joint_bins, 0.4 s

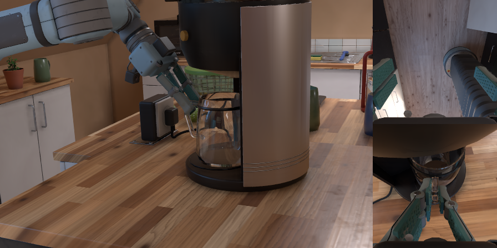R joints -1 101 113 -117 105 -63, 282 -585 131, -8 -65 -75, -99 12 0, 10. L joints 105 19 3 -5 -107 -20, 522 387 180, 0 0 -100, 0 -100 0, 120. Torso joints 477. Camera -640 -1006 356, 88 41 -25, 41 -91 -4

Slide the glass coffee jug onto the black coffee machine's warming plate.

126 130 127 129 125 130 77 127 128 130 128 127 128 255 128
